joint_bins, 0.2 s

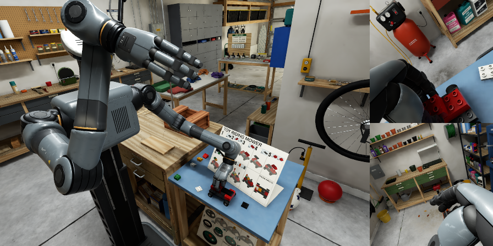R joints 78 17 -12 114 32 -113 101, 536 12 1609, 33 75 -57, 91 -41 -1, 96, tips 17 -13 122, 29 106 123, 6 107 125, -18 107 121. L joints 1 38 -3 86 75 -86 -89, 426 362 893, -2 1 -100, -4 100 1, 25, tips 16 -25 124, 25 -67 124, 6 -67 124, -14 -43 56. Torso joints 854. Base. Camera 832 -306 1687, -61 65 -46, 75 66 -7

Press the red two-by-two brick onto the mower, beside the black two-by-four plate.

128 128 127 127 128 129 128 255 128 128 128 128 128 128 128 128 128 128 128 128 130 127 127 123 128 129 125 27 128 128 128 128 128 128 128 128 128 128 128 128 128 128 128 128
